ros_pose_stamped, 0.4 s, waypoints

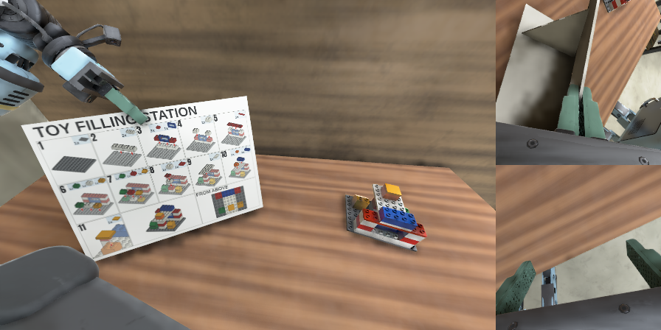R 362 -350 201, 1 -1 -100, 0 -100 1, 110. L 454 357 286, 9 -67 -74, -65 -60 47, 3. Base. Head 21 42. Camera 223 30 454, 69 27 -67, 36 -93 0
right_pose: {position: {x: 0.3620, y: -0.3496, z: 0.2009}, orientation: {x: 1.000, y: 0.000, z: 0.003, w: 0.003}}
right_gripper: {position: 0.1100}
left_pose: {position: {x: 0.4541, y: 0.3571, z: 0.2859}, orientation: {x: 0.878, y: -0.312, z: 0.164, w: 0.324}}
left_gripper: {position: 0.0025}
base: {forward: 0.0000, left: 0.0000, turn_left: 0.000}
head: {pan: 0.368, tilt: 0.733}

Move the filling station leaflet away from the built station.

right_pose: {position: {x: 0.3620, y: -0.3498, z: 0.2007}, orientation: {x: 1.000, y: 0.000, z: 0.003, w: 0.002}}
left_pose: {position: {x: 0.4856, y: 0.2676, z: 0.2865}, orientation: {x: 0.835, y: -0.409, z: 0.126, w: 0.347}}
left_gripper: {position: 0.0002}
